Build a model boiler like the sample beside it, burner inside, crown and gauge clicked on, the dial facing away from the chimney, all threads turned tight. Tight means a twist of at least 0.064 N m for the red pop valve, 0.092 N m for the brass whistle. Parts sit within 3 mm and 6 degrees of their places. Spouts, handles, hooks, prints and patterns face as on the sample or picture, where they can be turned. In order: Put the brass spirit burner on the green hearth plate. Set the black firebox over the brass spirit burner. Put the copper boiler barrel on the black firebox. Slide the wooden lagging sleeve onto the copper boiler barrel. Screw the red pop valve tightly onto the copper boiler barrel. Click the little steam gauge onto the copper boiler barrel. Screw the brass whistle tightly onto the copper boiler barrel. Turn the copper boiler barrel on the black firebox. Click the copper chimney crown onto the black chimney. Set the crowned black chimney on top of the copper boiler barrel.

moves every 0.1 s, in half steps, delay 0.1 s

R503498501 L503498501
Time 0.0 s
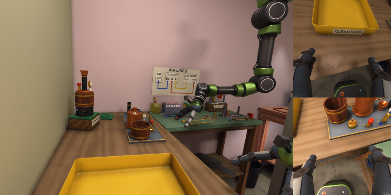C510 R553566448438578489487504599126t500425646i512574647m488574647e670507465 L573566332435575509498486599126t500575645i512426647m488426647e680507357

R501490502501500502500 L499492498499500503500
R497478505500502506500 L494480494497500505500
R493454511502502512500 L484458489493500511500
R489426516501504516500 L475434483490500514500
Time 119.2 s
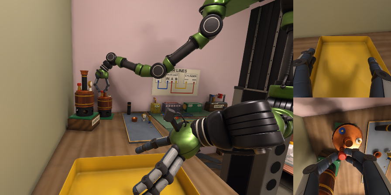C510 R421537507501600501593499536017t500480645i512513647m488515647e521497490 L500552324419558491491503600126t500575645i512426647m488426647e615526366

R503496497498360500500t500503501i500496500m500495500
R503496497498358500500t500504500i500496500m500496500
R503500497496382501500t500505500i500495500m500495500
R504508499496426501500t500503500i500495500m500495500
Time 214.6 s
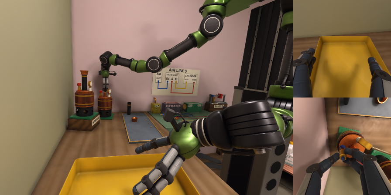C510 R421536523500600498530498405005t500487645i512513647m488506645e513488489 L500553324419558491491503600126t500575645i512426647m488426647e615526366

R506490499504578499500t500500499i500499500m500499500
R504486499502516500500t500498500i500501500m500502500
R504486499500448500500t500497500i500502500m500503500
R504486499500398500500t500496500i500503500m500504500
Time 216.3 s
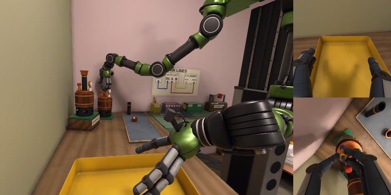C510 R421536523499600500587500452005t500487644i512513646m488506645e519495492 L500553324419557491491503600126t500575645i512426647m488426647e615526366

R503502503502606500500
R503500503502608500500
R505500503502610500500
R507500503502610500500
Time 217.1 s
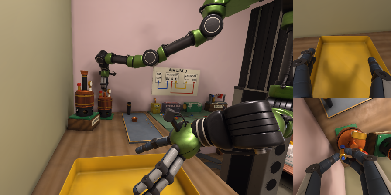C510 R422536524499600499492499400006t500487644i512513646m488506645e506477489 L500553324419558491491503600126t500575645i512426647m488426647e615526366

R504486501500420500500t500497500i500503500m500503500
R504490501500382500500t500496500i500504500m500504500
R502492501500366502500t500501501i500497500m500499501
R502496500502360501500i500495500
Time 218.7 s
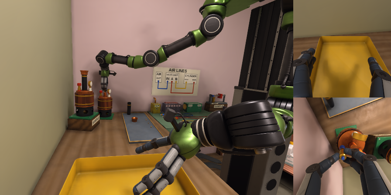C510 R422536523500600499495499400006t500487645i512512646m488507646e506477489 L500553324419557491491503600126t500575645i512426647m488426647e615526366

R502488500500426500500t500496500i500503500m500503500
R504490501500384500500t500496500i500503500m500504500
R502492501500366502500t500501500i500501500m500501500
R502496500500360502500t500503500m500501500
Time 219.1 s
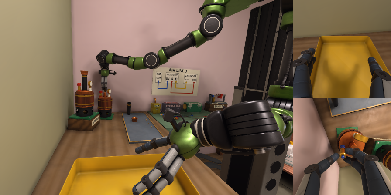C510 R421535523501600499522499402013t500483645i512516646m488510646e510484489 L500553324419558491491503600126t500575645i512426647m488426647e615526366

R501498498500362502500
R501504498502396501500t500504500
R503512497t500499500m500499500
R504512499500512502500t500504499i500496499m500496499
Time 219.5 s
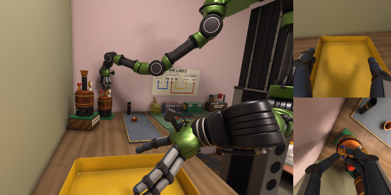C510 R421535523501600500584499445011t500486645i512516646m488511646e518494491 L501552324419557491491503600126t500575645i512426647m488426647e615526366

R504510501498572500500t500507496i500493497m500493497
R502502501500612500500t500510496i500492497m500492497
R504500501500626500500t500506497i500496498m500495498
R504492501502598501500t500502500i500499500m500498500
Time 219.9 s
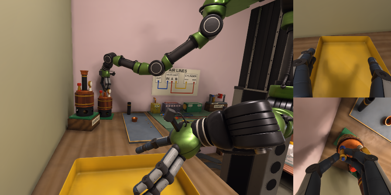C510 R422537523501600499568499426007t500487644i512513645m488509645e516492490 L500552324419557491491503600126t500575645i512426647m488426647e615526366

R504486499t500499501i500501501m500501501
R502484500502500501500t500497501i500503501m500503501
R502486500502454500500t500496500i500504500m500504500
R502492500500426500500t500496500
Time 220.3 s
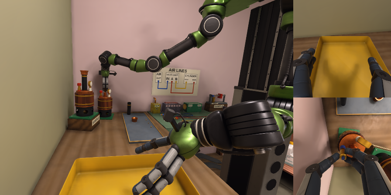C510 R422536523500600500533500406010t500486645i512515646m488511647e512487489 L500553324419558491491503600126t500575645i512426647m488426647e615526366

R501496498500414500500t500498500
R501498498500410500500t500499500i500499500m500503500
R501498498500412502500t500499500i500500501m500504500
R502498500500434502500m500504500
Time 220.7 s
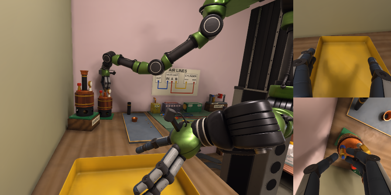C510 R422535523501600500572499430016t500482645i512518646m488514646e517492490 L501552324419557491491503600126t500575645i512426647m488426647e615526366

R502496500500462502500t500498500
Ri500501500
Rt500499501
hold
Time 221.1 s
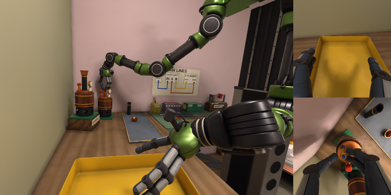C510 R421535523500600501589500454020t500481645i512518647m488518646e519495492 L500552324419557491491503600126t500575645i512426647m488426647e615526366

hold
R505498497498500500500
R505498497498498500500t500505500i500496500m500496500
Rt500506500i500495500
Rt500506500i500495500m500496500
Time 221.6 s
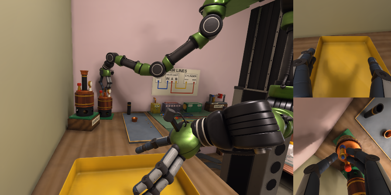C510 R422535523500600500589500455017t500482646i512517647m488517646e519495492 L500553324419558491491503600126t500575645i512426647m488426647e615526366

R504500499t500506500i500495500m500495500
R504502499500502500500t500501499i500495500m500495500
R504506499500504500500i500499500
R503512497500506500500t500500499m500495500
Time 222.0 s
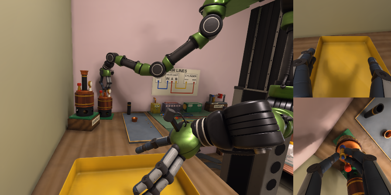C510 R422535523500600500589500455009t500486646i512513647m488512647e520495492 L500552324419558491491503600126t500575645i512426647m488426647e615526366

R503512497500516500500t500506498i500496498m500498499
R504512499500526500500t500515495i500489496m500493497
R502508500500540500500t500522490i500484493m500489494
R504508499500552500500t500522490i500483493m500487494
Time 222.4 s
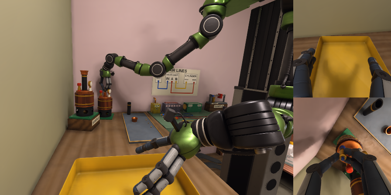C510 R422537523500600500584500446006t500487645i512512646m488509646e519495491 L500553324419557491491503600126t500575645i512426647m488426647e615526366

R506508499500560500500i500482492
R506506499500564500500t500520490
R506506499500564498500
R504506499500564498500
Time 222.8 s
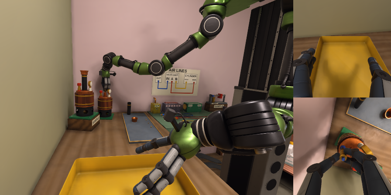C510 R422537523500600499558500418005t500488645i512512646m488508645e516492490 L501553324419557491491503600126t500575645i512426647m488426647e615526366

R506506499501564498500
R506506499502564500500
R506506499502564500500
R506506499500564500500
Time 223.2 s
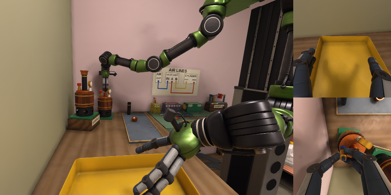C510 R422537523500600500529500404004t500489645i512512646m488508645e512487489 L500553324419557491491503600126t500575645i512426647m488426647e615526366

R506506499500564500500
R506506499500560500500
R506506499500542498500
R505506497500524498500
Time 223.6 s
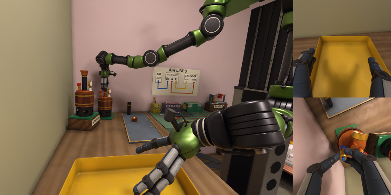C510 R422537524499600500494500400004t500489644i512512646m488508645e507479489 L501552324419557491491503600126t500575645i512426647m488426647e615526366

hold
hold
R503506497500500500500
hold
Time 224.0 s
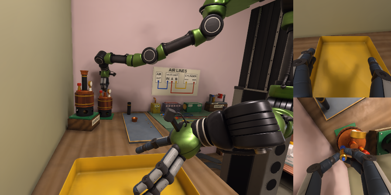C510 R422537524500600500487500401004t500489644i512512646m488508645e505475489 L501552324419557491491503600126t500575645i512426647m488426647e615526366

hold
R503500497t500510496i500490497m500494498
R503494497t500501500i500499500m500499500
R503482497t500499500i500501500m500501500
R503468497t500498500i500503500m500503500
R503458497t500497499i500504499m500504499
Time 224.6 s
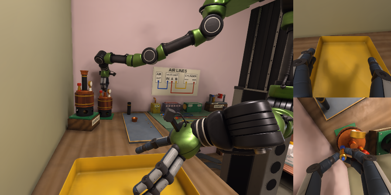C510 R422536523500600500487500401008t500486645i512514647m488509646e505475489 L500553324419558491491503600126t500575645i512426647m488426647e615526366

R505454497t500495500i500506500m500508500
R506468499t500494500i500505500m500508501
Ri500503500
Rt500498500
